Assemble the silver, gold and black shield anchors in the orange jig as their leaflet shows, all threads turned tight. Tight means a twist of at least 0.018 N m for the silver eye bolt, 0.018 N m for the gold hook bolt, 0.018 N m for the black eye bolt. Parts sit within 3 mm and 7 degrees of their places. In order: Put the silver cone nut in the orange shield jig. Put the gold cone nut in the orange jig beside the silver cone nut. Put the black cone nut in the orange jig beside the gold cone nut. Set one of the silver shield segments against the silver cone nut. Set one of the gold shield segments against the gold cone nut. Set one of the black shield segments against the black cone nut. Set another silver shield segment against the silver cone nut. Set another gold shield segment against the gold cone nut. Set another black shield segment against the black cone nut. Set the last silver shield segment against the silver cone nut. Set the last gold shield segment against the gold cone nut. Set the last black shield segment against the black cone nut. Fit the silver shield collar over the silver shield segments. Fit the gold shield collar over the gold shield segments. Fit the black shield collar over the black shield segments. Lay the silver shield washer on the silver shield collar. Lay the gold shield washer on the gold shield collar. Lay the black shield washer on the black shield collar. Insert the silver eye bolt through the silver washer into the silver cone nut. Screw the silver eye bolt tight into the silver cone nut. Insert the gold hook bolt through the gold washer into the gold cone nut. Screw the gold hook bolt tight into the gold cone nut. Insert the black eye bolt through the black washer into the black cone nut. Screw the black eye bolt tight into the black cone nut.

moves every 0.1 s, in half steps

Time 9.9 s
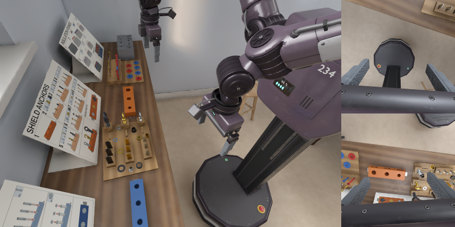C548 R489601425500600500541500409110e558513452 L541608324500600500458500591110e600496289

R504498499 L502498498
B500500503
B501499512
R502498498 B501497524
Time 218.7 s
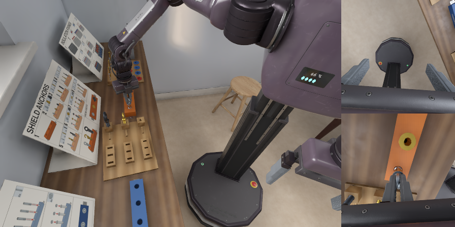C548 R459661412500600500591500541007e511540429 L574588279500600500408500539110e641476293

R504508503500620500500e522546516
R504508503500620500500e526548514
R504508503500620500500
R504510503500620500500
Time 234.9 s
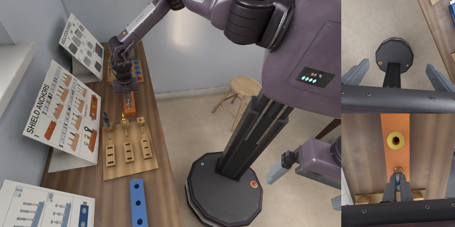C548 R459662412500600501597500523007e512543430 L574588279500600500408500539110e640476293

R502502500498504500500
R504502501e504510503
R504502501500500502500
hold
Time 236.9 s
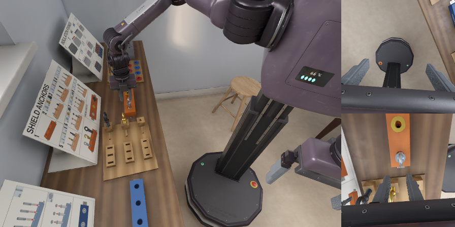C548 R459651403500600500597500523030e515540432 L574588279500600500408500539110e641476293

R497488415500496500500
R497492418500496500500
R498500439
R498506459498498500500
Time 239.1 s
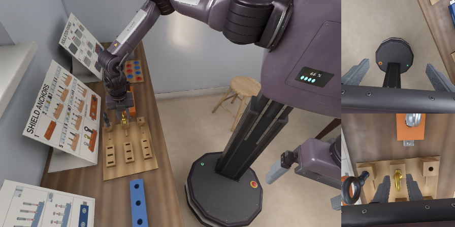C548 R458662386500600500597500526030e503544422 L574588279500600500408500539110e641476293

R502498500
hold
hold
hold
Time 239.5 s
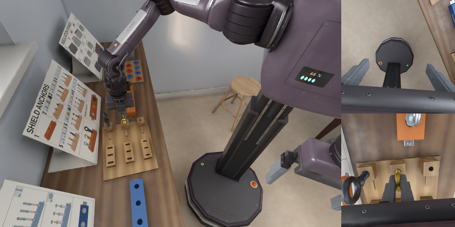C548 R458662385500600500597500526009e503544422 L574588279500600500408500539110e641476293

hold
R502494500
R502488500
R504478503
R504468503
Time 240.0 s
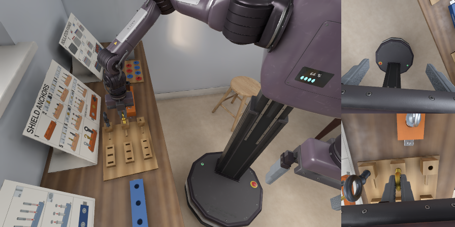C548 R457660385500600500597501526009e504544423 L574588279500600500408500539110e641476293

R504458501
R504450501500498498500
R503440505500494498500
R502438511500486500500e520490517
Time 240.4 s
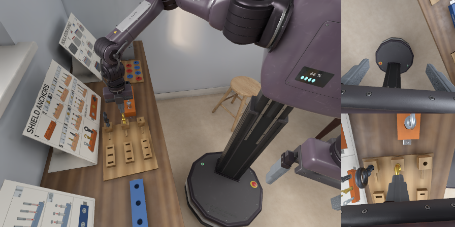C548 R458649386500600500596500528000e507541426 L574588279500600500408500539110e641476293

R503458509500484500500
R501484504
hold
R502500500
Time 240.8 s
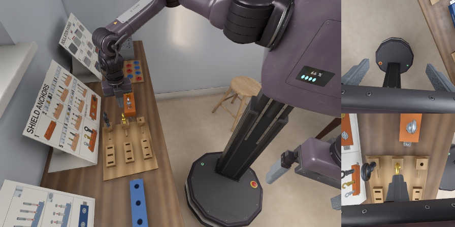C548 R457644387500600500594500535000e509540428 L574588279500600500408500539110e640475293

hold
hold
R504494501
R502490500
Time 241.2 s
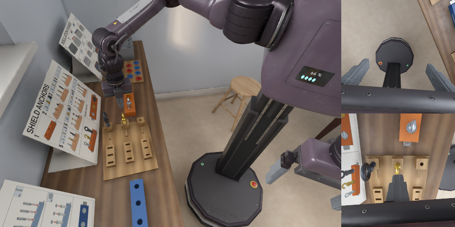C548 R458644387500600500594500535000e509540428 L574588279500600500408500539110e640475293

R502490498500504500500
R503492496500508500530
R503508494500508502500
R503526494500508502500
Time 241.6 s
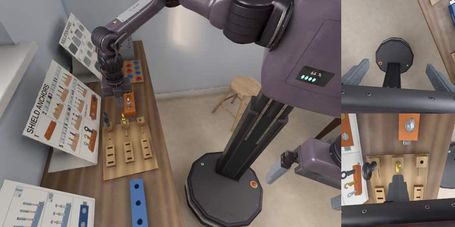C548 R458643386500600500595500530000e509540428 L574588279500600500408500539110e640475293

R502536498
R502536500
R502524500500500500500
R502510500
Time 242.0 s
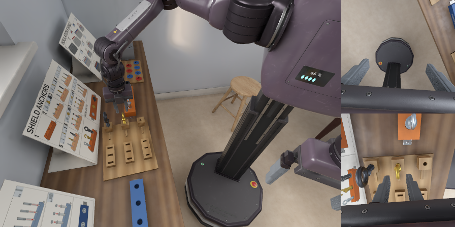C548 R457651385500600500596500528030e506541426 L574588279500600500408500539110e640475293

R504502501
hold
hold
hold
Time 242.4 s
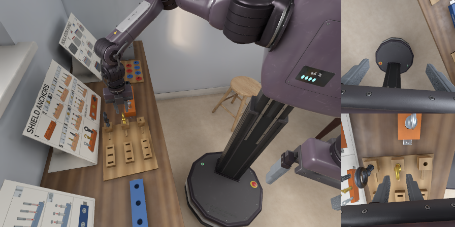C548 R458651385500600500596500528030e506541425 L574588279500600500408500539110e641475293

R502506502500502500500
R500514502
R500526500500502500500e488514488
R502536502
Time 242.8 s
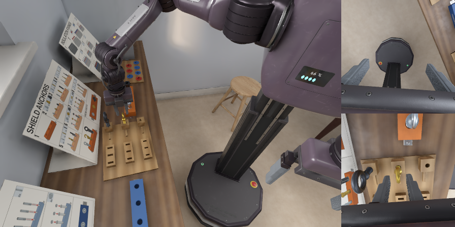C548 R457656385500600500596500527030e505543424 L574588279500600500408500539110e640475293

R502536500
R504528501
R504514503
R502504502500502502470
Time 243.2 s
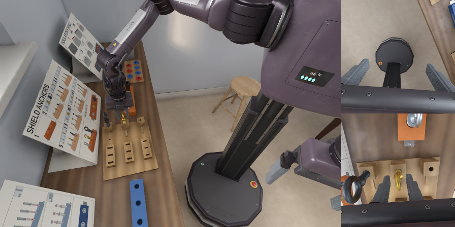C548 R457662386500600500596500527030e502544422 L574588279500600500408500539110e641475293

hold
R504500501500500500500
hold
hold
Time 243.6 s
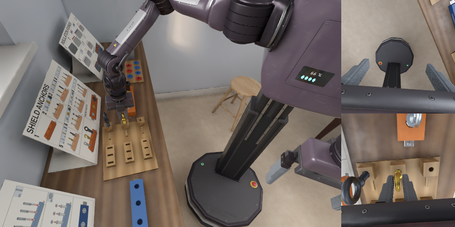C548 R457662386500600500596500526010e502544421 L574588279500600500408500539110e641475293

hold
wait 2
R502496500
R502494500
R502488500
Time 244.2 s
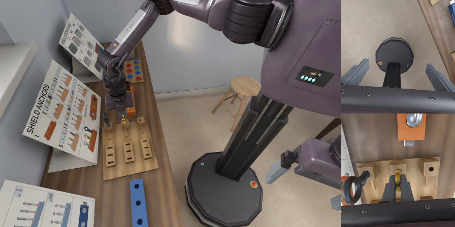C548 R457662385500600500596500526009e502544421 L574588279500600500408500539110e641475293

R502478500
R504468503
R504456503
R504448503
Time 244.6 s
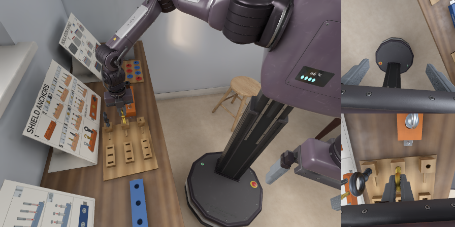C548 R457655386500600500596500526009e505542424 L574588279500600500408500539110e641475293

R501440504500494500500e520496517
R503438509500486500500e520490517
R503446517500468500500e518482513
R501460531500448500500e515478510
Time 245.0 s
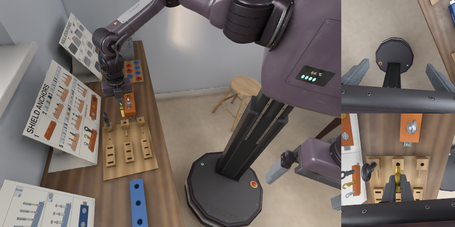C548 R457643388500600500592500539009e510540428 L574588279500600500408500539110e640475293

R500470538500436500500e513478508
R501476543500428500500e511474506
R501480543500424500500e511474506
R501482545500424500500e510472504
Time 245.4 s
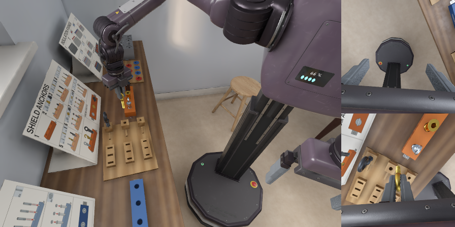C548 R457638396500600500560500580009e513534431 L574588279500600500408500539110e641476293

R501482543500424500500e510474504
R501484545500424502500
R501490545500424502500
R501494545500424500500
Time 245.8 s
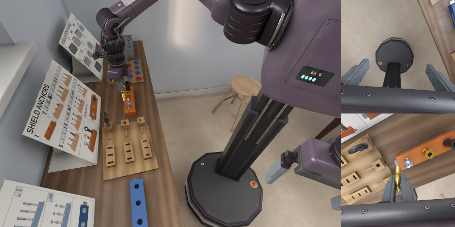C548 R457635405500600500514500599009e516527431 L574588279500600500408500539110e640475293

R501496543500424500500e499476494
R499498542500424500500e499480494
R499498544500424502500e497478491
R501498545500424502500e496474489
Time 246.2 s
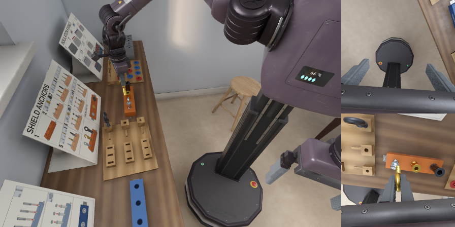C548 R456635414500600500458500591009e516522430 L574588279500600500408500539110e640476293

R503500545500424500500e492480489
R503506543502424500500e486486486
R502516541500426500500e482488483
R500522540500430500500e480498485
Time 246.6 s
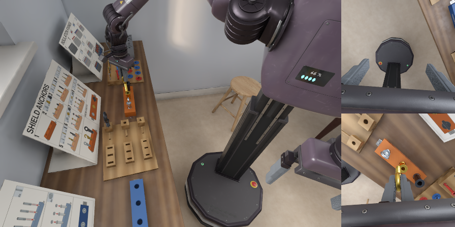C548 R456637425500600500412500547009e514518427 L574588279500600500408500539110e640475293

R501526533500446502500
R502524523500464502500
R502516511500480500500
R504508503500492500500
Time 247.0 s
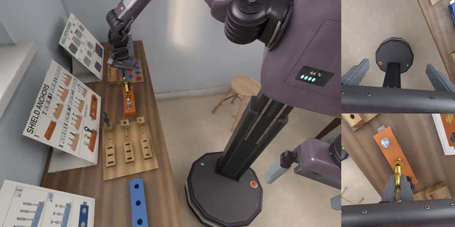C548 R455642430500600500402500518009e511519425 L574588279500600500408500539110e640475293

hold
hold
hold
hold
R502500500
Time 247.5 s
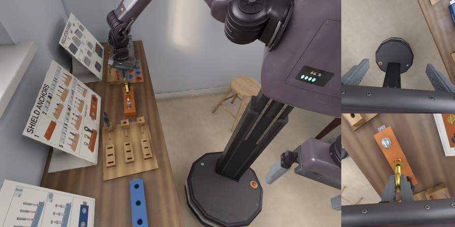C548 R456643430500600500401500517009e511519425 L574588279500600500408500539110e640475293

R502502500
R502506498
R502510500
R502514500
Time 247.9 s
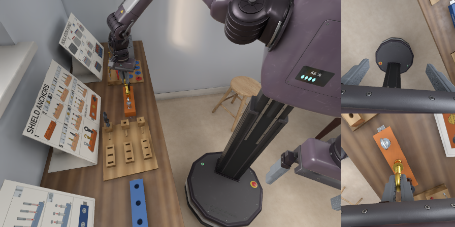C548 R455645429500600500401500517009e510520425 L574588279500600500408500539110e640475293

R502516500
R502514500
R504510503
hold
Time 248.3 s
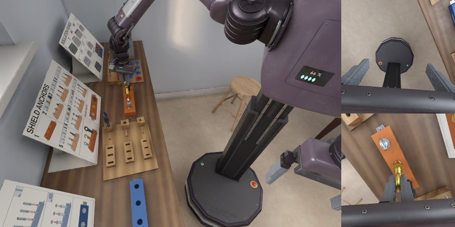C548 R455648429500600500401500517009e508522424 L574588279500600500408500539110e640475293

R504500501
hold
hold
hold
R502504500
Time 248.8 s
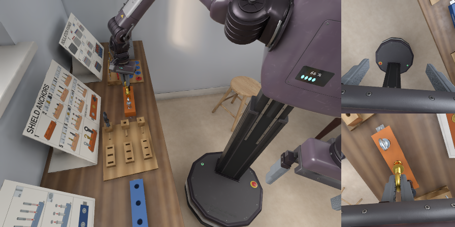C548 R455649429500600500401500517009e508522424 L574588279500600500408500539110e640475293

R502510502
R502518502
R504524501
R504526503
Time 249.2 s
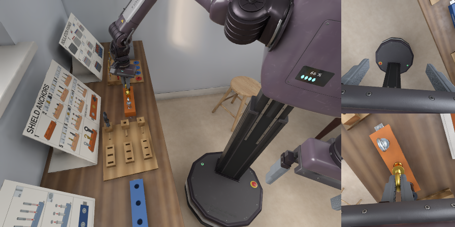C548 R456654429500600500401500517009e506525424 L574588279500600500408500539110e640475293

R504524503
R504518501
R502514500
R502508500
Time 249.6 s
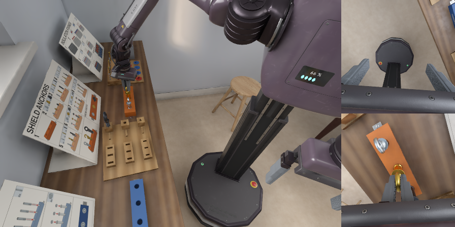C548 R455658429500600499401500517009e504528422 L574588279500600500408500539110e640475293

R504504501502508500500e500512502
R504506503500548500500e508518511
R502506502500592500500
R502506502500614500500e521536524
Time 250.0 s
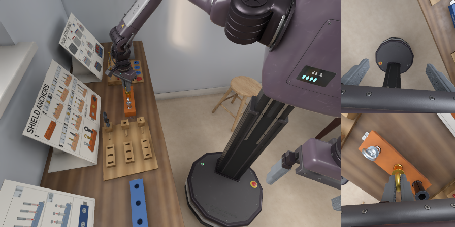C548 R455658429500600500420500559009e506531425 L574588279500600500408500539110e640475293

R504506503500618500500
R504506501500618500500
R504506501500618500500e523540522
R504506501500618500500
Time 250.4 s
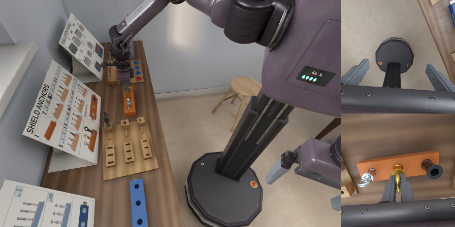C548 R455658430500600500484500599009e512538430 L574588279500600500408500539110e640475293

R504506501498618500500
R504506501498618500500e522550514
R504506501500618500500
R504506501500618500500
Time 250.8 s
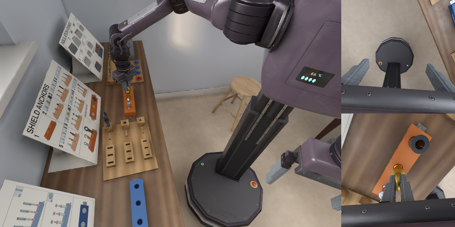C548 R455658430500600500567500575009e517547433 L574588279500600500408500539110e640476293

R504506501498618500500
R504506501498618500500e518550501
R504506501500618500500
R504506501500618500500
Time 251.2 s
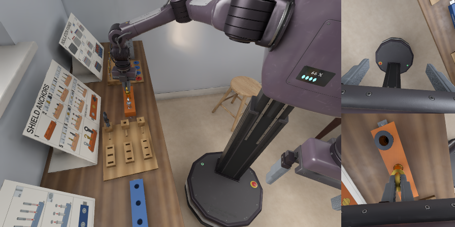C548 R455658430500600501599500485009e522556434 L574588279500600500408500539110e640475293

R504506501498618500500
R504506501498618500500e507528495
R504506501500618500500e501512496
R504504501500618500500e498498500
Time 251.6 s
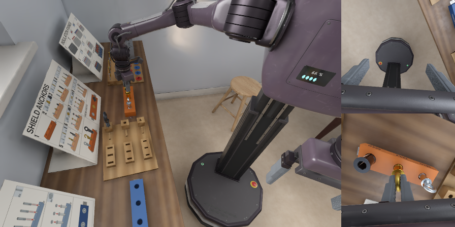C548 R455658430500600500551500414009e523561434 L574588279500600500408500539110e640475293

R504502501500610502538e498494502
R504502501500570500500e498494500
hold
hold
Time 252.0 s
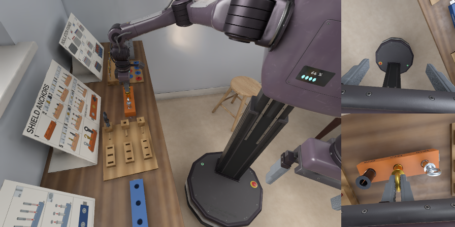C548 R456658430500600500511500401009e523559434 L574588279500600500408500539110e640475293

hold
hold
hold
hold
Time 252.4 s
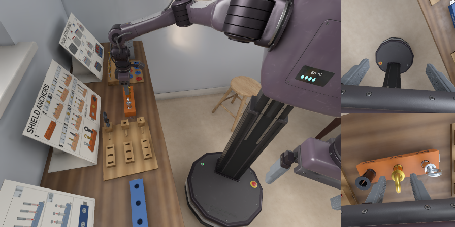C548 R456658430500600500511500401047e523560434 L574588279500600500408500539110e640475293

R502496500500492502500
R502494500500452502500
R502494502500408500500
R502496502500386500500
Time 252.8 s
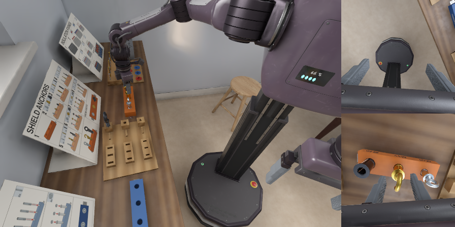C548 R455658430500600500555500417047e522555434 L574588279500600500408500539110e640475293

R502498500500382500500
R504498501500382500500
R504496501500382500500e477464492
R502498500500382500500
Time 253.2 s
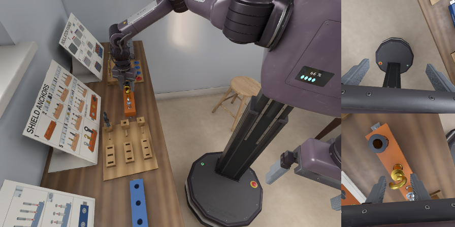C548 R456658430500600500600500491047e517546433 L574588279500600500408500539110e640476293

R502498500500382500500
R504498501500382500500
R502498500500382502500e475464482
R502498500500382502500
